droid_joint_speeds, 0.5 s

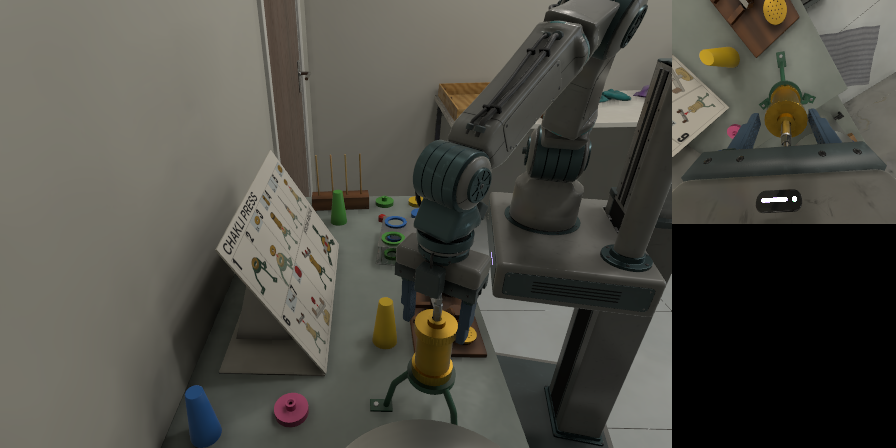R joints -83 35 -25 88 16 60 166, 285 512 181, 1 0 -100, -93 36 0, 70. Torso joints 524. Base. Camera 290 984 607, 24 -83 -50, -97 -25 -4

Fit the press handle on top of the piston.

[0.01, -0.17, 0.02, 0.09, -0.09, 0.09, -0.19, 0.73, 0.000, 0.000, 0.000, -0.002]
